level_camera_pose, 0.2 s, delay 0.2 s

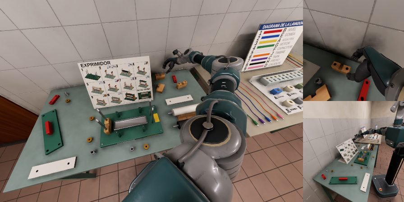R 117 518 705, -48 86 -13, -26 0 96, 52, tips 15 13 124, 24 80 125, 6 80 125, -10 40 66, -21 39 60. Base. Head -44 53. Camera 603, 0 80 59, 100 0 0
R529630426452586487474500596052t500500500i500500500m500500500r500500500l500500500 B500500500 E500500

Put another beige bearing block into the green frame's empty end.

R526640424452587488476500597040t500507500i500493500m500493500r500500501
